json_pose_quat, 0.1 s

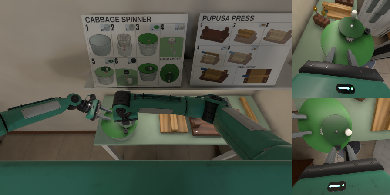R 417 97 1062, 2 1 -100, 11 -99 0, 37. L 496 223 1004, -1 -75 -66, -100 1 0, 40. Base. Head 0 54. Camera 127 2 1702, 58 0 -81, 0 -100 0
{"right": {"position": [0.417, 0.097, 1.062], "rotation": [0.002, -0.998, -0.056, -0.010], "gripper": 0.037}, "left": {"position": [0.496, 0.223, 1.004], "rotation": [0.292, 0.640, -0.650, 0.288], "gripper": 0.040}, "base": [0.000, 0.000, 0.000], "head": [-0.002, 0.950]}

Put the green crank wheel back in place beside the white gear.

{"right": {"position": [0.398, 0.109, 1.051], "rotation": [0.002, -0.996, -0.085, -0.007]}, "left": {"position": [0.495, 0.223, 0.999], "rotation": [0.289, 0.642, -0.651, 0.283]}}
